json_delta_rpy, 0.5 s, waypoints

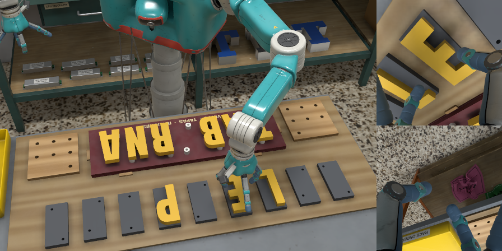R 412 -306 182, 2 2 -100, 53 85 3, 30, tips 0 -21 123, 96 0 108, 0 22 123, -96 0 108. L 526 520 87, -1 0 -100, 61 -79 -1, 59, tips 0 36 123, 96 0 108, 0 -37 123, -96 0 108. Base. Camera 1268 744 1115, -61 -31 -73, -46 89 0

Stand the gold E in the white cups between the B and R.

{"right": {"position": {"x": 0.2, "y": -0.1, "z": -0.1}, "thumb": {"thumb_x": 0.0, "thumb_y": 0.1, "thumb_z": 0.1}, "index": {"index_x": -0.4, "index_y": 0.0, "index_z": 0.3}, "middle": {"middle_x": 0.0, "middle_y": -0.1, "middle_z": 0.0}, "ring": {"ring_x": 0.4, "ring_y": 0.0, "ring_z": 0.4}}, "left": {"position": {"x": 0.2, "y": -0.7, "z": -34.6}, "rotation": {"roll": 0.4, "pitch": -0.5, "yaw": 0.0}, "grip": 0.43, "thumb": {"thumb_x": 0.0, "thumb_y": -4.0, "thumb_z": 0.0}, "index": {"index_x": 0.1, "index_y": 0.0, "index_z": -0.1}, "middle": {"middle_x": 0.0, "middle_y": 4.0, "middle_z": 0.0}, "ring": {"ring_x": -0.3, "ring_y": 0.0, "ring_z": -0.3}}}
